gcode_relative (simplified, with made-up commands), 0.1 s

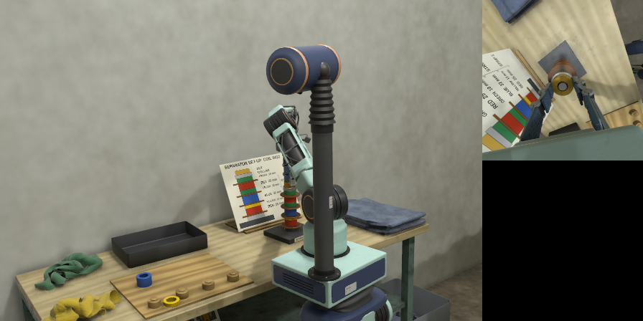R 537 -377 1109, 0 -1 -100, -92 39 0, 47. Base. Camera -942 1148 1674, 74 -63 -22, -66 -75 -5

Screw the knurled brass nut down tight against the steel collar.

G91 G1 X0.0 Y0.0 Z0.0 A-0.1 B0.0 C-7.1 S37.6
